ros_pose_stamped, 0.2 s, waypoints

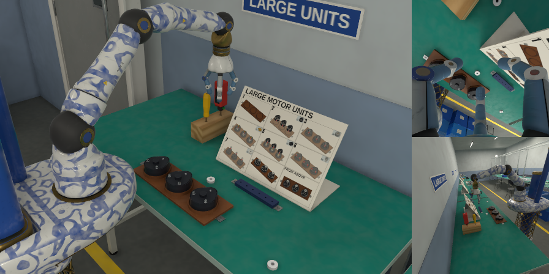R 638 38 263, -1 1 -100, 23 -97 -1, 64, tips 0 -40 147, 34 20 147, -34 20 147. Base. Camera -309 -884 871, 59 62 -51, 73 -69 1
pose: {position: {x: 0.6377, y: 0.0384, z: 0.2630}, orientation: {x: -0.993, y: -0.118, z: 0.003, w: 0.006}}
gripper: {position: 0.0636}
thumb: {thumb_x: 0.0000, thumb_y: -0.0399, thumb_z: 0.1465}
index: {index_x: 0.0343, index_y: 0.0201, index_z: 0.1466}
middle: {middle_x: -0.0342, middle_y: 0.0201, middle_z: 0.1466}
base: {forward: 0.0000, left: 0.0000, turn_left: 0.000}

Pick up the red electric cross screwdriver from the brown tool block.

pose: {position: {x: 0.6379, y: 0.0390, z: 0.2629}, orientation: {x: -0.993, y: -0.118, z: 0.004, w: 0.005}}
thumb: {thumb_x: 0.0000, thumb_y: -0.0397, thumb_z: 0.1465}
index: {index_x: 0.0351, index_y: 0.0198, index_z: 0.1467}
middle: {middle_x: -0.0351, middle_y: 0.0197, middle_z: 0.1466}
base: {forward: 0.0251, left: 0.0227, turn_left: 0.002}
